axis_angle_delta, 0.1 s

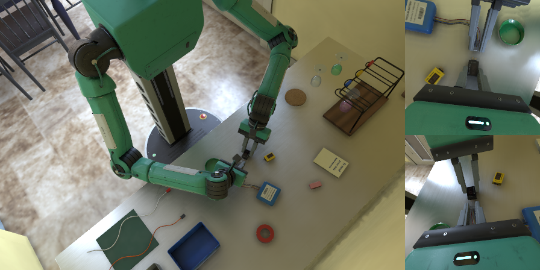R 532 -35 26, -24 72 -65, 95 31 0, 14. L 512 25 17, 15 -49 -86, -95 -30 0, 24. Camera 865 -349 1107, -43 23 -87, 64 76 -11

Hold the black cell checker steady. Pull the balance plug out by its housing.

right position: 0.1 0.0 1.0; rotation: 0.18 0.40 0.90 0.1; gripper: 0.0
left position: 0.0 0.0 0.0; gripper: 0.0
